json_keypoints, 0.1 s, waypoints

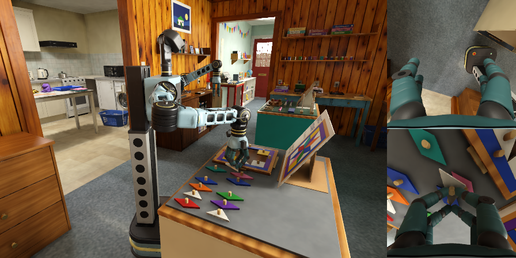R 411 -379 81, 0 0 -100, 92 40 0, 7, tips 19 -11 131, 19 12 130, -19 6 128, -19 -6 128. L 355 449 260, 0 0 -100, 0 -100 0, 112, tips 19 66 131, 19 -66 131, -19 -66 131, -19 66 131. Base. Camera 274 -1193 504, -6 95 -31, 100 6 0
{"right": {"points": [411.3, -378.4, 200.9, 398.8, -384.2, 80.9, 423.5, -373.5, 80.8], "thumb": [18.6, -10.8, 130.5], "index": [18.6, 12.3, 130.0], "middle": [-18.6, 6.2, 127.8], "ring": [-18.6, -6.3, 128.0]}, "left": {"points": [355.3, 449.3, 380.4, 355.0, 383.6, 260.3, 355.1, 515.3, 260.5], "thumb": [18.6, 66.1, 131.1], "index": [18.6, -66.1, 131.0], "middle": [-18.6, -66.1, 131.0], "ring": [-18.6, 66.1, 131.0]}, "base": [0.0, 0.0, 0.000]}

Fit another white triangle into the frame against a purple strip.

{"right": {"points": [410.2, -324.6, 200.9, 399.8, -326.1, 80.9, 419.6, -323.1, 80.9], "thumb": [18.6, -4.1, 127.0], "index": [18.6, 0.5, 125.2], "middle": [-18.6, 0.5, 125.4], "ring": [-18.6, -1.5, 125.7]}, "left": {"points": [355.2, 449.3, 380.4, 355.0, 383.5, 260.4, 355.1, 515.2, 260.4]}, "base": [0.5, 0.3, -0.001]}
